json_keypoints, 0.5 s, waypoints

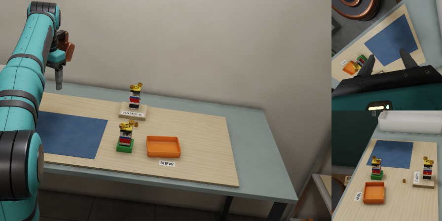R 521 216 1102, 0 0 -100, 13 99 0, 70. Camera -322 -348 1652, 83 15 -53, 26 -96 13
{"arm": {"points": [521.1, 216.0, 1222.2, 515.2, 171.5, 1102.2, 526.6, 260.6, 1102.3]}}

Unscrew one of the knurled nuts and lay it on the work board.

{"arm": {"points": [562.4, 121.9, 1189.8, 540.3, 110.3, 1069.8, 584.9, 133.1, 1069.8]}}
